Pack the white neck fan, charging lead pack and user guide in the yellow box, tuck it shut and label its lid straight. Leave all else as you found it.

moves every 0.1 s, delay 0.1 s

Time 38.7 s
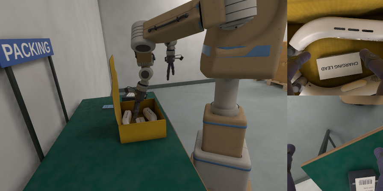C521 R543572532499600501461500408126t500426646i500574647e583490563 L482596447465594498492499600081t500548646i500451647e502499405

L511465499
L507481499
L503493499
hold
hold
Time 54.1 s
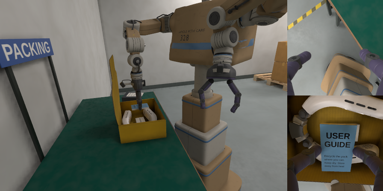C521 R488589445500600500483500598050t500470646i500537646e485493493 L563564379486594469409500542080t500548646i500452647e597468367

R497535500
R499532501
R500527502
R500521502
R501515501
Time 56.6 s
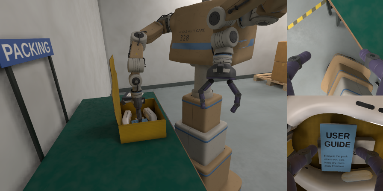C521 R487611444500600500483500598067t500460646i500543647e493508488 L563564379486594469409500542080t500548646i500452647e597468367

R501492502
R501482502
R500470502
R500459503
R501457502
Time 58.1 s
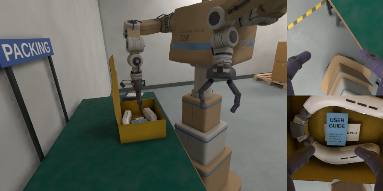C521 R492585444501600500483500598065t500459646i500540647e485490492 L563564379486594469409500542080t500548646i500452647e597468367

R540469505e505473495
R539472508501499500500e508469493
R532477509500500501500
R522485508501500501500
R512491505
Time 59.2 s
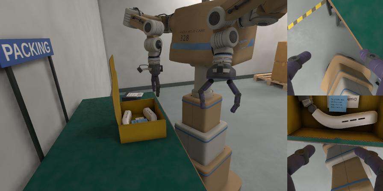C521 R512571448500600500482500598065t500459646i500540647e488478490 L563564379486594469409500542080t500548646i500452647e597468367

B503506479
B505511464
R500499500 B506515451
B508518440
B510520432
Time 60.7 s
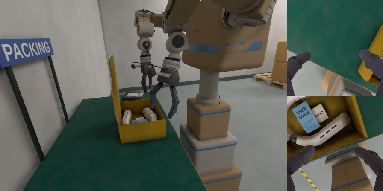C521 R501570466500600500533500594065t500459646i500540647e501478514 L513564381472594480441500581080t500548646i500452647e537468354

hold
hold
R491492509500505499500t500507500i500493500 L490491503501495500500t500494500i500507500
R481484519500511499500t500512500i500488500e499484515 L478483506503488499500t500489500i500512500
R470474528500520499500t500512500i500488500e499478523 L467476509505480498500i500512500
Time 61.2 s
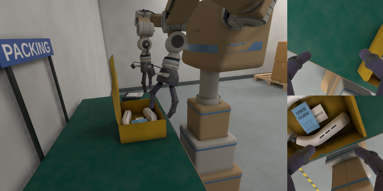C521 R499569468501600500537499593059t500462646i500537647e501475517 L510562381473594480437499578074t500546646i500455647e537466355

R464466533501528498500t500512500i500488500e502474523 L462473510508474497500t500491500i500512500e497484515
R462463532501532498500t500501500i500498499e504474519 L461472509509470497500t500489500i500512500e496483519
R463463530501533499500t500504499i500493498e506475513 L462473507509469498500t500488500i500512500e493489520
R461463529501534500500t500504500i500495500e506478507 L463474507510469498500t500487500i500512500
R458463528501534501500t500504501i500496501 L462476508510469497500t500497499i500505499e486498530
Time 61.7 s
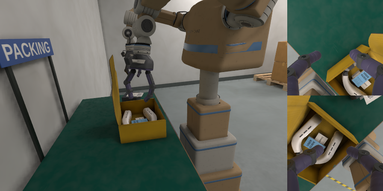C521 R479551483503600500579497561035t500474645i500525646e503461528 L490549385488598484407494537039t500528646i500473647e534459364

R453469526501532502500t500503501i500497501 L459479510510470495500t500493498i500511497e483500544
R451478523501527502500t500502499i500497499 L457482513510473495500t500497499i500503499e480507557
R459493514501519503500t500506498i500492497 L464491515508479498500t500493499i500508498
R473506504500511503500t500501500i500499500 L474500514505487500500t500500501i500498501
R488508500500505502500i500502501 L488503508503493500500t500499500i500503500
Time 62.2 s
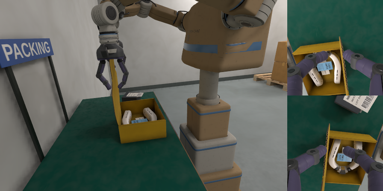C521 R455541493501600500599499517021t500480645i500518645e504464518 L469542392500600498400500490020t500519645i500483645e525464388

R498503499 Lt500502501i500496502
R503500500501500501500i500502501 Li500497501
hold
L503499500
hold
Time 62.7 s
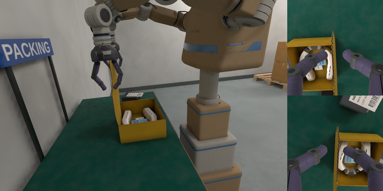C521 R453543493500600500599500514026t500479646i500521647e504465516 L467543393500600500401500487025t500521646i500479646e524465390

R504501501
hold
hold
hold
R504511501 L504511500
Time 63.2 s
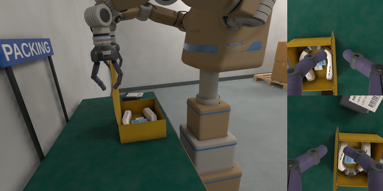C521 R453543493500600500599500515026t500479646i500521647e504465517 L467543393500600500401500487025t500521646i500479646e524465390

R504522501 L504522500
R504527501 L504527501
R503523501 L503523500
R503514501 L503514500
hold
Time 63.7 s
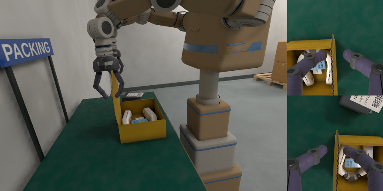C521 R453554493500600500599500515026t500479646i500521647e501471519 L467554393500600500401500487025t500521646i500479646e523471388

hold
hold
hold
hold
R503498501 L504499501
L505499502
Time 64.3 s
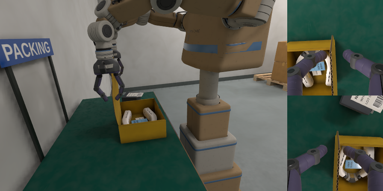C521 R453554493500600500599500515026t500479646i500521647e501471519 L467554393500600500401500487025t500521646i500479646e523471387

hold
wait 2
Rt500505500i500495500 Lt500495500i500505500
hold
Rt500505500i500495500 Lt500495500
Rt500505500i500494500 Lt500495500i500505500
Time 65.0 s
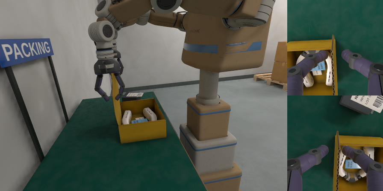C521 R453554493500600500599500515018t500483646i500517647e501471519 L467554393500600500401500487018t500517646i500483647e523471387

Rt500505500i500495500 Lt500495500i500505500
Rt500505500i500494500 Lt500495500i500505500
Rt500505500i500494500 Lt500495500i500505500
Rt500505500i500494500 Lt500495500i500505500
Rt500505500i500494499 Lt500495500i500505500
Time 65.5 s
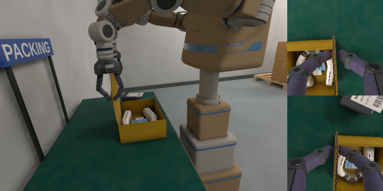C521 R453554493500600500599500515003t500490646i500510647e501471519 L467554393500600500401500487004t500510646i500489647e523471387

Rt500501500i500498499 Lt500496500i500505500
R505499501500504500500t500505497i500490495 L506499500500496500500t500497499i500504498
R510499502500511500500t500510494i500482491 L510499501500489500500t500492496i500512494
R515499501500517500500t500514492i500477488 L514499502500483500500t500487493i500520489
R517498501499521499500i500479489 L517499504500479500500t500486492i500522488
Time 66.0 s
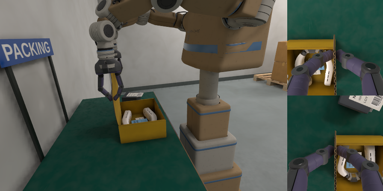C521 R455554493500600500600500504000t500493645i500507646e501471523 L469554394500600500403500477000t500507646i500492646e523470383

R518498499499523499500e499498511 L518499506501477499500t500485492
R519499497499525499500e500496510 L518499508502475499500
R520499494498526499500e500496509 L518499510502473499500e503498490
R521499492498528499500e500497508 L518499513502471499500e504495492
R521499490497530499500e500499507 L518499516503470500500e503497492
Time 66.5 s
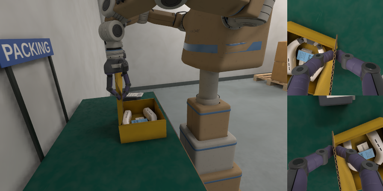C521 R463555492500600499592499461000t500492645i500506646e500468531 L477554396500600501423501436000t500506646i500493646e526469374

R521500488497531499500e499503507 L517499518503469501500e504498491
R520500487496531500500e499503508 L517500518504469501500e504500490
R520501486495531501500e500501509 L517501519505469502500
R520502485494531502500 L516502520505469503500
R519503483494532503500 L514503520505468504500
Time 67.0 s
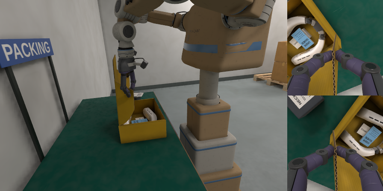C521 R473555486497600493557496418000t500492645i500506646e500469537 L485555406495600506469504405000t500506646i500493646e528470367

R517504484493530504500 L513504519506471505500
R518506486491527506500 L514506518507473508500
R518509489490521508500 L516509515508478510500
R519511493490514509500 L518511511508485512500
R518512497491508510500 L518512507506493512500
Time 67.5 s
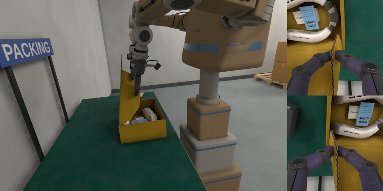C521 R482559479481597483515486402000t500493645i500506646e499476542 L491559415476596511514515402000t500506645i500492646e530477360

R518514500492502510500 L519514505505499511500
R518515502494498510500 L519516503503502510500
R516516503495497510500 L518516502503503510500
R514516503495497509500 L516516502502503510500
R512515503496497508500 L514515502502503509500
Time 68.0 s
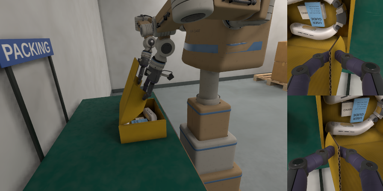C521 R490567479464589471517476404000t500493645i500507646e499485546 L499566417457589517511524404000t500506645i500492646e533486354

R511514502496497508500 L512514502501503508500
R509513502497498507500 L511513501501503508500
R507509502498499505500 L508510500501503506500
hold
R501500500500499501500
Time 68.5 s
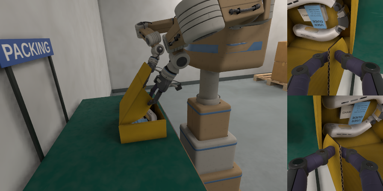C521 R494573480455582465523473407000t500493644i500507646e499493547 L503573417447582521504527404000t500506645i500492646e537495350

hold
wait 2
Rt500507497i500489495
Rt500501500i500499500
Rt500498500i500502500
Rt500496500i500504500
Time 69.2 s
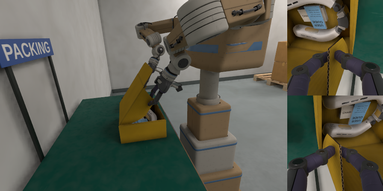C521 R494573480455582465524473407000t500492645i500509647e499493548 L503573417447582521504527404000t500506645i500492646e537495350

Rt500488500i500511499
R501499500t500484501i500513500
Rt500484501i500510500 Lt500487494i500522488
Rt500491500
Rt500501500
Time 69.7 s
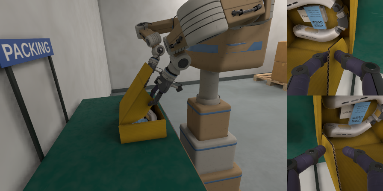C521 R494573480455582465524473407031t500473646i500521646e500493548 L504573417447582521504527404000t500506645i500492646e537495350

hold
hold
hold
R507501502
R516505504
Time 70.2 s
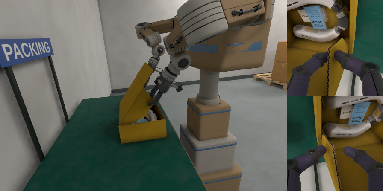C521 R495573480455582465524473407027t500477646i500521647e499493548 L504573417447582521504527404000t500506645i500492646e537495350

R523509505
R526511506
R523509507
R515505509
R506501517
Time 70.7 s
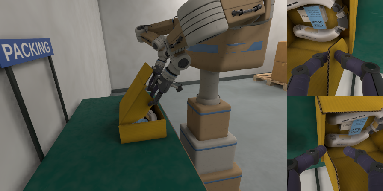C521 R505578484455582464524473407027t500477646i500521647e499498542 L504573417447582521504527404000t500506645i500492646e537495350

R500499528 L501499502
R496495532500498500500
R493488526499494501500
R489476515497485503500
R485463503494474506500
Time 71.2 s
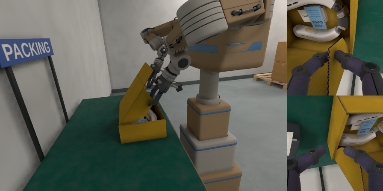C521 R502574496458581460533473410027t500477646i500522646e513501576 L503573417447582521504527404000t500506645i500492646e537495350

R485453497493466510500
R489450495493463514500
R496451494494463517500
R501453493495465519500
R505453490495466521500
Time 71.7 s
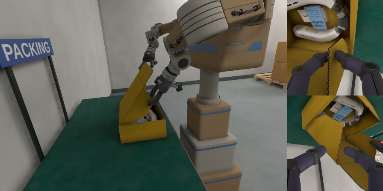C521 R498550493474568431584481450027t500477646i500522646e530493594 L504573417447582521504527404000t500506645i500492646e537495350

R508452486496467523500
R512456478497470525500e495487498
R516461466498471527500
R514475456498474526500 L501499500500500500500
R507496451499480521500
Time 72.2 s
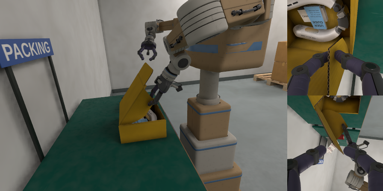C521 R504530479488555418597523501027t500477646i500522646e525487591 L504573417447582521504527404000t500506645i500492646e537495350

R499511456499486515500
R494517467500493508500 Li500523488
R491518477
R491517482
R494512488
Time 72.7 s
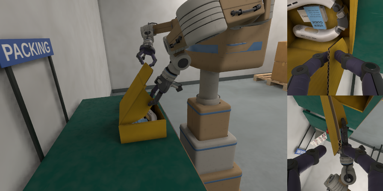C521 R501538462492554416592537514027t500477646i500522646e512494576 L504573417447582521504527404000t500506645i500492646e537495350

R498506495
hold
R501499500
hold
Rt500504500i500495500 Lt500494497i500512494
Lt500501500i500501500
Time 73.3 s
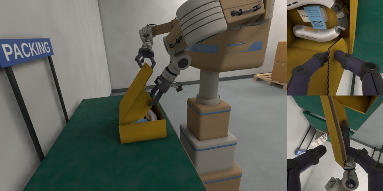C521 R500540461491554416592537514026t500478646i500521646e511496575 L504573417447582521504527404000t500506645i500492646e537495350

Rt500504500 Lt500502500i500498500
Rt500504500i500495500 Lt500504500i500496500
Rt500504500i500495500 Lt500509500i500491500
Rt500504500i500495500 Lt500510500i500492500
Rt500499500i500495500 Lt500510500i500495500
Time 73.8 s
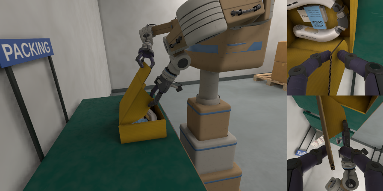C521 R500540461491554416592537514013t500484646i500513647e511496575 L503573417447582521504527404014t500515646i500484647e537495350

Ri500495500
Ri500495500 Lt500503500
Ri500495500
Ri500495500 Lt500498500
Rt500504499i500495498 Lt500497500
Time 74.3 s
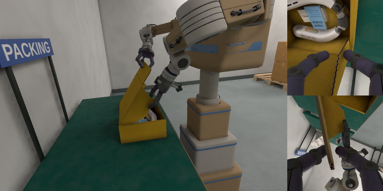C521 R500540461491554416592537514008t500482646i500507647e511496575 L503573417447582521504527404022t500521646i500483647e537495350

Rt500510497i500488494 Lt500496500
Rt500516494i500482489
Rt500515494i500483490 Lt500496500
Rt500512495i500487493
R502498501499500501500 L507501501
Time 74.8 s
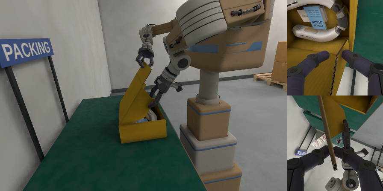C521 R500540460491554416592537514000t500486645i500501644e511496575 L503573417447582521504527404018t500518646i500483647e537495350

R502499501499500503500t500512495i500485492 L517505501
R502499501500500504500t500513495i500484491 L525509502
R502499501500500504500i500483491 L527510502
R502499501499500504500 L523509499
R503499501499500504500t500513494 L517505495t500501500
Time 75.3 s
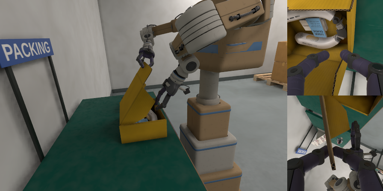C521 R500540461488552415590542513000t500487645i500501644e512497576 L514578417447582521504527404017t500516646i500483647e537501351

R503499500500500505500 L511501486
R502499500500500505500 L506499474
R502500500499500505500 L500495470499502501500
R503500501499500506500 L493489474498507502500
R502500501499500506500 L479485484494517504500
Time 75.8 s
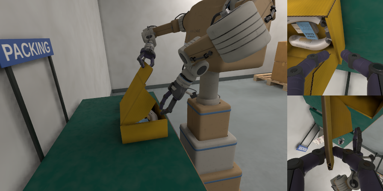C521 R501540461483549415585551513000t500487645i500501644e513499577 L515577406447582522499525403018t500517646i500483647e555502335

R502500501499500505500 L462482491489529507500
R502499501499500505500 L454482495485538510500
R502499501499500506500e501501501 L455484498484541512500e493485503
R503499501499500506500 L458487500484541513500e486486508
R503500501499500506500 L459489503483541514500
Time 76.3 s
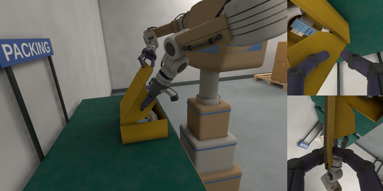C521 R501540461478546414580559512000t500487645i500501644e514501577 L493569403452581534438496421018t500517646i500483647e555494334

R503500501499500506500 L461493506483540516500
R502500501500501506500 L463495509483539517500
R503499501500501506500 L464498512482540518500
R503499501499500506500 L466500516483539518500
R502500501499500506500 L468504521483539518500
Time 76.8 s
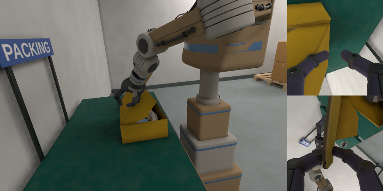C521 R502541461473543414573568511000t500487645i500501644e515505578 L473568408457579543410458487018t500517646i500483647e543492343

R502500501499500506500 L471507526482539519500e469496536
R503500501499500506500 L475509530482538520500
R503499501499500505500 L478512534482538520500
R503499501499500505500 L482515539482537520500
R502499501499500505500 L484517544482537520500
